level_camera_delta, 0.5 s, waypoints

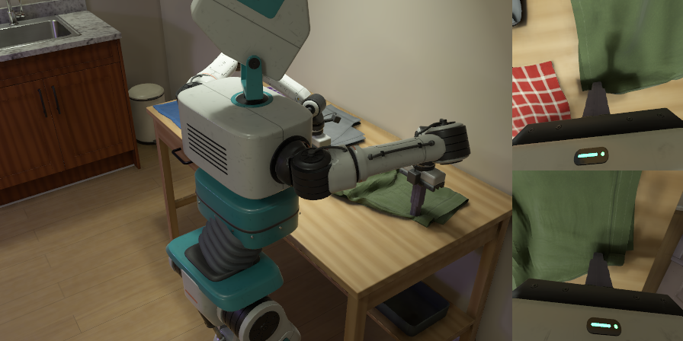R 462 955 1285, 0 100 1, 54 1 -84, 0. L 168 954 1506, 1 100 -1, 54 -1 -84, 0. Base. Camera 1771, -1 53 85, 100 2 0

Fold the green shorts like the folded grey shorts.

R507502494499500500500 L497502509500500501501 B500500500
